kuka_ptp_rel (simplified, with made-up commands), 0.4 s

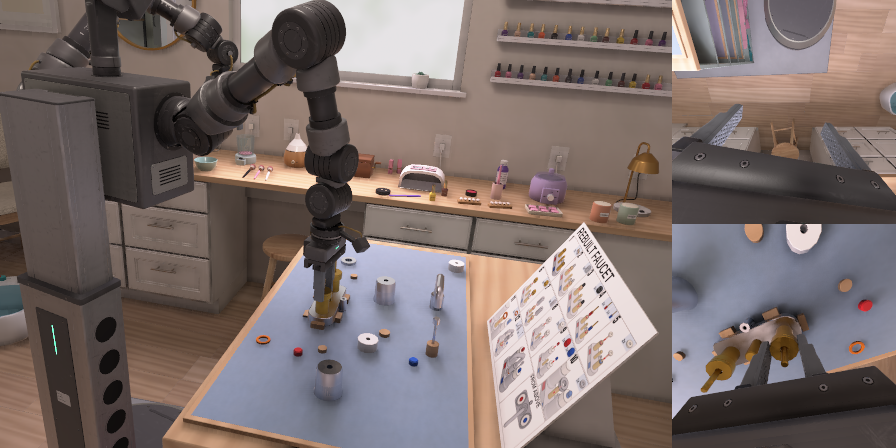R joints 20 132 -99 131 -13 -1 -10, 35 -595 79, 0 0 -100, -100 -6 0, 36. L joints 147 -10 -132 99 -28 48 -156, 455 -20 299, 0 0 -100, 0 100 0, 110. Torso joints 787. Base. Camera -862 -1024 619, 85 39 -36, 44 -90 6

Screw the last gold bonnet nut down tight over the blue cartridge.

R: PTP_REL {A1 0.67, A2 0.11, A3 -0.50, A4 0.06, A5 -0.02, A6 -0.26, A7 45.23}
R: GRIP(27.3)
